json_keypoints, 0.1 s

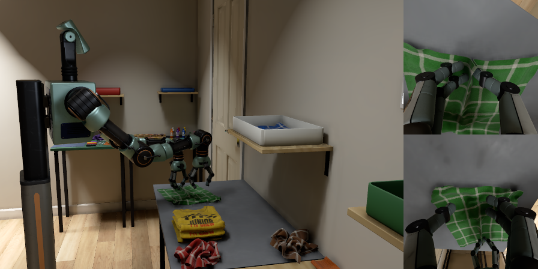R 614 -132 862, 1 9 -100, -99 12 0, 51, tips 0 -34 146, 12 33 147, -12 33 146. L 603 113 777, 0 -6 -100, 99 13 -1, 9, tips 0 12 145, 12 -19 146, -12 -10 147. Base. Camera -137 -1629 1413, 44 88 -18, 89 -45 1
{"right": {"points": [612.3, -143.0, 981.7, 649.0, -136.1, 862.3, 579.0, -127.8, 862.1], "thumb": [0.0, -34.4, 145.5], "index": [11.5, 33.4, 146.8], "middle": [-11.5, 33.1, 146.4]}, "left": {"points": [603.1, 119.7, 897.2, 617.7, 114.4, 777.3, 588.6, 110.7, 777.5], "thumb": [0.0, 11.8, 145.2], "index": [11.5, -19.3, 146.0], "middle": [-11.5, -10.1, 146.8]}, "base": [0.0, 0.0, 0.000]}

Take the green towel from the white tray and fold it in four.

{"right": {"points": [612.8, -142.9, 981.4, 649.8, -136.1, 862.1, 579.3, -127.7, 861.8], "thumb": [0.0, -34.4, 145.6], "index": [11.5, 33.7, 146.2], "middle": [-11.5, 33.8, 145.8]}, "left": {"points": [602.6, 120.9, 893.1, 613.0, 114.8, 773.2, 591.3, 112.0, 773.5], "thumb": [0.0, 8.4, 145.3], "index": [11.5, -15.3, 147.0], "middle": [-11.5, -5.1, 146.8]}, "base": [0.1, 0.1, 0.000]}
